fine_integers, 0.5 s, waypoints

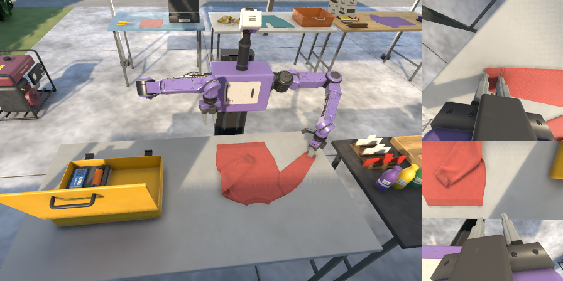R 310 -194 240, 0 1 -100, 23 -97 -1, 40. L 364 403 15, 0 0 -100, 64 -77 0, 21. Base. Camera 1225 -284 999, -71 8 -70, 8 100 3
30971,-19433,23965,-31147,-3622,37,3984,36410,40333,1454,-29551,-10596,11,2065,0,0,0

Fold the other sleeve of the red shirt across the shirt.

31023,-19397,23956,-31150,-3621,48,3984,36733,39977,1196,-29601,-10630,-66,1204,1,0,-11
